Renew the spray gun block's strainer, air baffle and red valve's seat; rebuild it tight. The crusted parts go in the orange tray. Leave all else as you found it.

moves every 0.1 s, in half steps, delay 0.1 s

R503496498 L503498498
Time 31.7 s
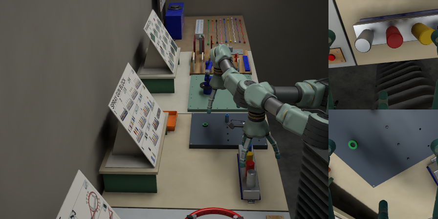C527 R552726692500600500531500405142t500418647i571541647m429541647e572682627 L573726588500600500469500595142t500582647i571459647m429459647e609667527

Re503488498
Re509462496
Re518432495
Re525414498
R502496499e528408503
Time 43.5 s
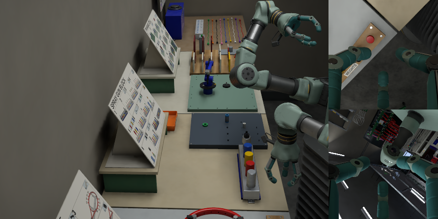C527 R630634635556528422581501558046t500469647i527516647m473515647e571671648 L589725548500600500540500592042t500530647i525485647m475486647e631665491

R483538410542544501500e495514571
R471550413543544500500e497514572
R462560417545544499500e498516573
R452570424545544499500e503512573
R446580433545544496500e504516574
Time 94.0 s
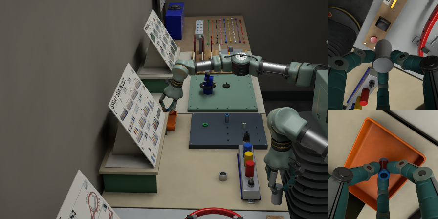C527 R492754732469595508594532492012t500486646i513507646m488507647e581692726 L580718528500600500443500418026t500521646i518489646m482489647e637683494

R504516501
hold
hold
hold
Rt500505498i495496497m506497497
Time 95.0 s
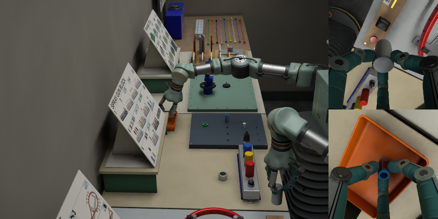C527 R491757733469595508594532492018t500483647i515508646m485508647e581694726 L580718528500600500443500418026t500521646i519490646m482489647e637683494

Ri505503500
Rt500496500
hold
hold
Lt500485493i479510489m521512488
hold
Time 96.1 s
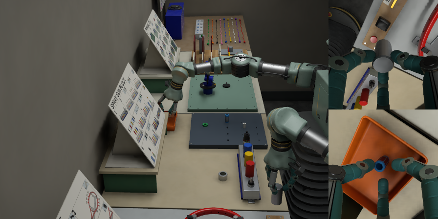C527 R492753732469595508594532492031t500477646i520511646m479512647e582690728 L580718528500600500443500418026t500521646i518489646m482489647e637683494

R579470484497500492500
R603476474496500488500
R617480472496500486500
R621484470496500484500
R621486470496500482500
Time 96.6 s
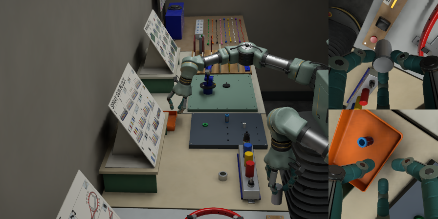C527 R508747728474596507596527492031t500477646i520511646m479512647e593681744 L580718528500600500443500418026t500521646i518489646m482489647e637683494

R621488470493500481500
R619488470493500479500
R619490470493500479500
R619490470495498480500
R619490470495498480500
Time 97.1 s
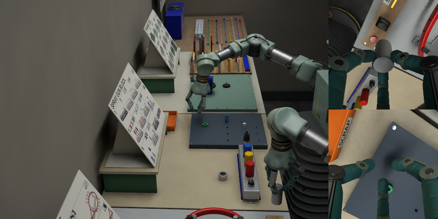C527 R532745722486599503599514491031t500477646i520511646m479512647e604677754 L580718528500600500443500418026t500521646i518489646m482489647e637683494

R621488470496500482500e540484529
R617488470496500482500
R609488471496500486500
R592490476496500488500
R570490483497500492500
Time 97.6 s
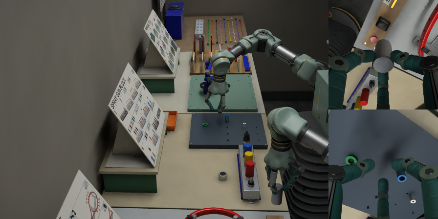C527 R556743715497600501600503491031t500477646i520511646m479512647e613675760 L580718528500600500443500418026t500521646i518489646m482489647e637683494

R547492490
hold
R512498498500500498500
hold
hold
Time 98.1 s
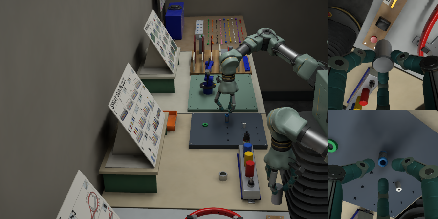C527 R563742714499600500600501491031t500477646i520511646m479512647e615675762 L580718528500600500443500418026t500521646i518489646m482489647e637683494

hold
hold
hold
R500498500
hold
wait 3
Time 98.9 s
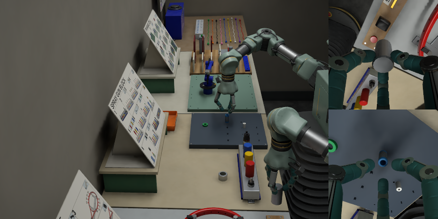C527 R563743713500600500600500491031t500477646i520511646m479512647e615675762 L580718528500600500443500418026t500521646i518489646m482489647e637683494

R502520500
R500540500
R500554500
R502550500
R502534502
hold
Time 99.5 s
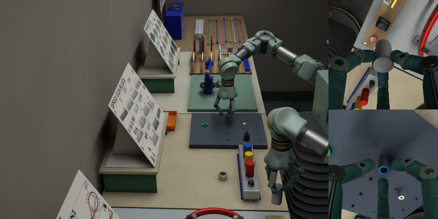C527 R563751713500600500600500491031t500477646i520511646m479512647e613679762 L580718528500600500443500418026t500521646i518489646m482489647e637683494

hold
hold
hold
R502498500t500505500i496498500m505497499
hold
Rt500505500m505497500
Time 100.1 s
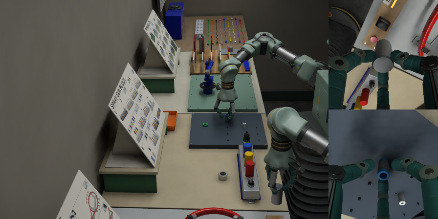C527 R563752713500600500600500491026t500479647i519510646m481510647e613680762 L580718528500600500443500418026t500521646i518489646m482489647e637683494

Rt500505500i496498500m504498500
Rt500505500i496498500m504498500
Rt500505500i496498500m504498500
Rt500505500i496498500m504498500
Rt500502499i498499499m503499499
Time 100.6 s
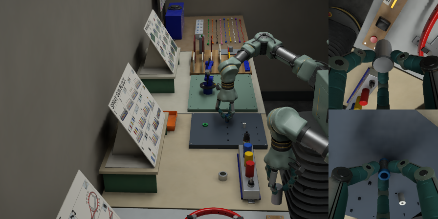C527 R563752713500600500600500491015t500486647i514508647m487508647e613680762 L580718528500600500443500418026t500521646i518489646m482489647e637683494

Rt500505497i494496496m507496496
Rt500508495i490494493m510494493
R502490500i489494494m510494494
R502474498
R504456483
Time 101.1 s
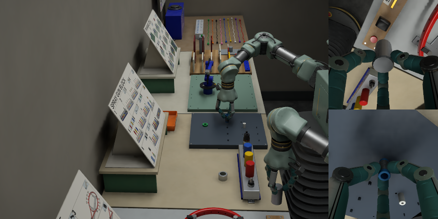C527 R563752713500600500600500491012t500487646i513508646m488507646e613679762 L580718528500600500443500418026t500521646i518489646m482489647e637683494

R505442459
R506432425
R506422390e445446439
R508418364e433438418
R508418350
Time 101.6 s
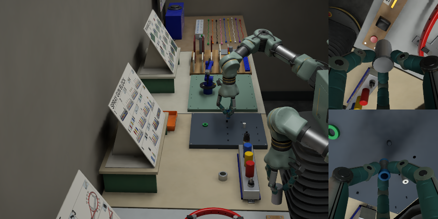C527 R563740701500600500600500491012t500487646i513508646m488507646e606671754 L580718528500600500443500418026t500521646i518489646m482489647e637682494

R511422343
R511426339
R510434335
R510440333
R510448331
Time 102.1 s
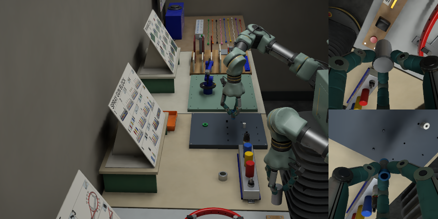C527 R565725668500600500600500491012t500487646i513508646m488507646e592660730 L580718528500600500443500418026t500521646i518489646m482489647e637682494

R510454331
R512464329
R511474327
R513486327
R511496327
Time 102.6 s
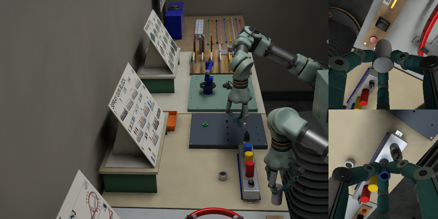C527 R566717633500600501600500491012t500487646i513508646m488507646e584655698 L580718528500600500443500418026t500521646i518489646m482489647e637682494

R511510327
R510526329
R510542335
R510558345
R509564368
